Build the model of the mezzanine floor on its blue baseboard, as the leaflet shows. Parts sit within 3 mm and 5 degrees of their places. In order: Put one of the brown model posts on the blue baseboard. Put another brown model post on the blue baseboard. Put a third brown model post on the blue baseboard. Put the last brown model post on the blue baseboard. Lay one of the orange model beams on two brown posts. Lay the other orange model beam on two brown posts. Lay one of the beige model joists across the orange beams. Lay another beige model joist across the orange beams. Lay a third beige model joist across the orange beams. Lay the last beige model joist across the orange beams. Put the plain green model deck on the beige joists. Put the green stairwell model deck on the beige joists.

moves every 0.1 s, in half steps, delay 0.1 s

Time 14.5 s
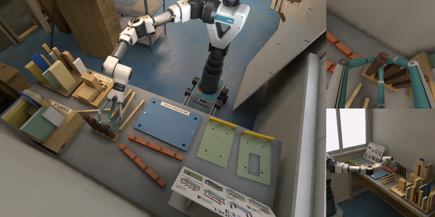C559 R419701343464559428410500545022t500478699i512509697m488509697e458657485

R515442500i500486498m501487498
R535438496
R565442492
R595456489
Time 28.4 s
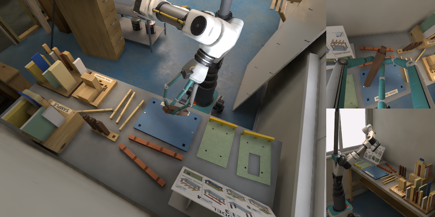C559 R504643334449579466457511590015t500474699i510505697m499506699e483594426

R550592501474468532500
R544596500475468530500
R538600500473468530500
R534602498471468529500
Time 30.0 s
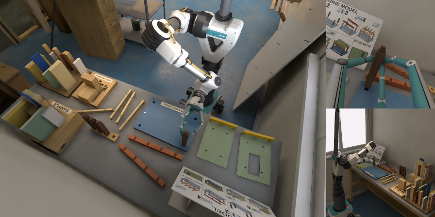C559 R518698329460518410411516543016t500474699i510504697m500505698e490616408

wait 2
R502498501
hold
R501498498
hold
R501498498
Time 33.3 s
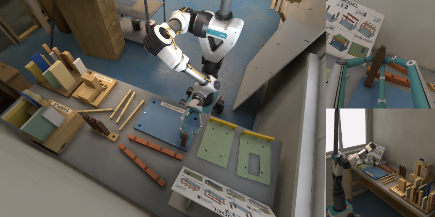C559 R517704329459518411411515544019t500471699i512505698m500507699e491621406

Rt500498500i502501500m497500500
Rt500498500i503501500m497501500
Rt500491500i511507501m486505500
Rt500493500i511507501m481507500
Rt500497500i508506501m481507501
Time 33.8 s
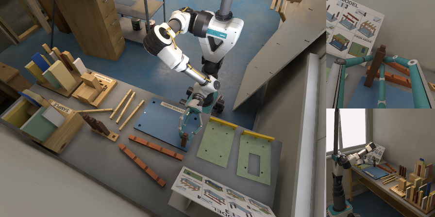C559 R517704329459518411411515544035t500465699i519510698m490510699e491621406

Rt500502500i504503501m489504501
Rt500503500i502502501
Rt500504500
Rt500504500
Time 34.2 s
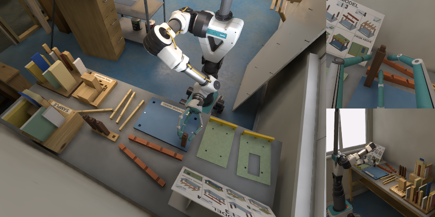C559 R517704329459518411411515544049t500465699i525514699m475515700e491621406

Rt500504500
hold
hold
R509486513
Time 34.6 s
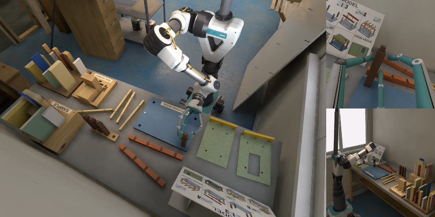C559 R517704329459518411411515544046t500470699i525514699m475515700e491621406

R515474529
R518456543
R512444551502500501500
R488434545504500500500
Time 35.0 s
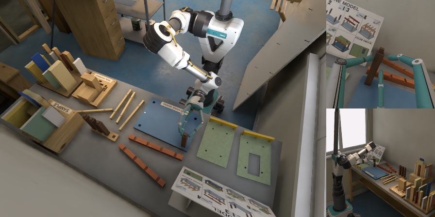C559 R519699335459518411411515544046t500470699i525514699m475515700e491617408

R461430537509500500500
R423440529512498499500e422426585
R394454526514498498500e406428604
R374470526516498499500e396440617
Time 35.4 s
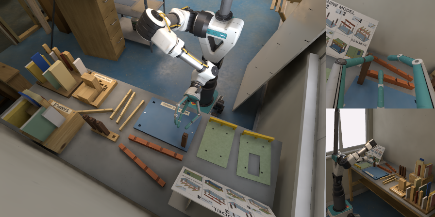C559 R509690340460523411411513544046t500470699i525514699m475515700e481605419

R363478525516500499500e393450627
R359486526517500497500e399460634
R357490525519500498500e392482644
R357492525519498498500e377516659
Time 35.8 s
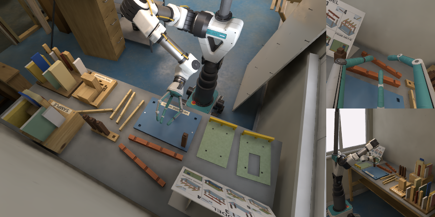C559 R487688344461532414411510544046t500470699i525514700m475515700e465598440

R357494525519498498500e370548669
R357494525519498498500e375576674
R355494524519498498500e394586669
R357494525519498498500e414592659
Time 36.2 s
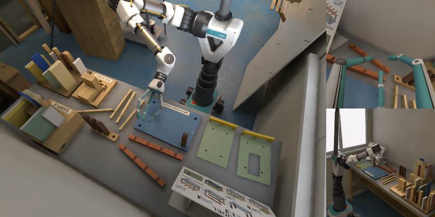C559 R464688348462542417411507545046t500470699i525514700m475515700e445607466

R355492524518498499500e434592646
R356494522518498499500e449594626
R354496521516498499500e462592608
R355498519516498499500e474578587
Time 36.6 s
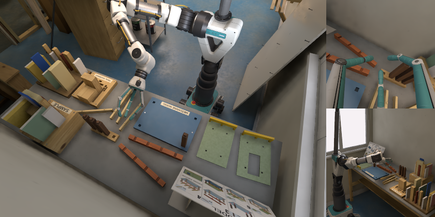C559 R443688352463549421411504545046t500470699i525514700m475515700e438618483

R357498518516498499500
R369502513513498500500e489548543
R385508507511498501500
R418518498508498502500
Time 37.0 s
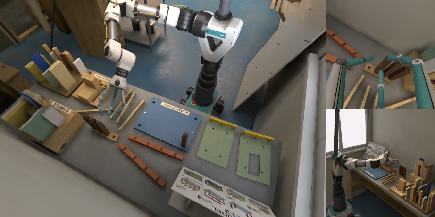C559 R421689355464556426410501544046t500470699i525514700m475515700e435628495

R448522489
R477518487502500501500
hold
hold
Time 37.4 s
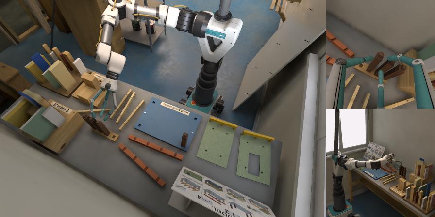C559 R412693354465559427410500544046t500470699i525514700m475515700e434631494

R502498501
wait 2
R501510494
R498520486
R495532478502500501500
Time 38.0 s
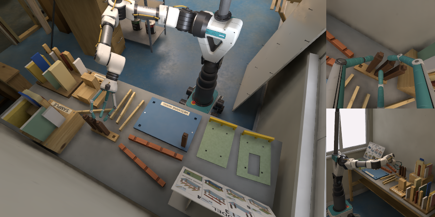C559 R411694353464558427410500544046t500470699i525514700m475515700e434631493

R495534473
R494530475
R494526480500502500500
R497516488
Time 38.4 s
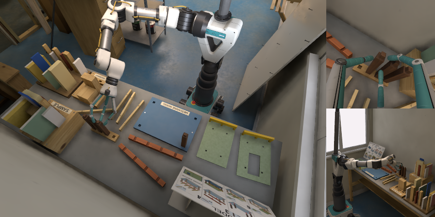C559 R410699349464559428410500544046t500470699i525514700m475515700e434632487

R501508494
hold
Rt500503500i497499500m502498500
Rt500505500i495498500m504497500
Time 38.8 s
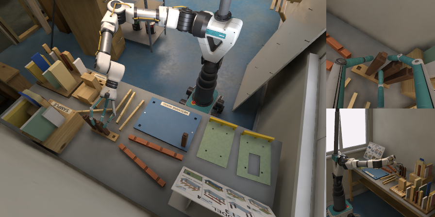C559 R409701348464559428410500545044t500471699i525514699m475515700e433633486

Rt500505500m504497500
Rt500505500i496497500m504497500
Rt500505500i496497500m504497500
Rt500501500i496497500m505497500
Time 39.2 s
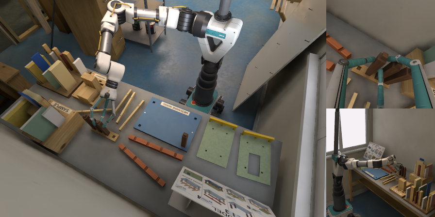C559 R409701348464559428410500545033t500477700i519512700m480511700e433633486

Rt500503499i496498499m504498499
Rt500510497i491494496m510494496
Rt500516495i485490494m515490494
Rt500517495i486489494m514489494
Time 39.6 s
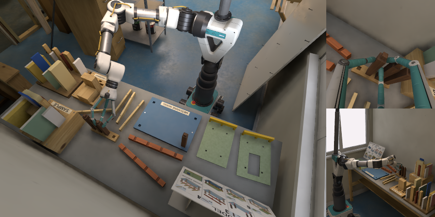C559 R409701348464559428410500544025t500478699i514511698m486510698e433633486

Rt500518495i490488496m509488496
Rt500516495i495487497m505488497
Rm504487497
Rt500517495i496486497
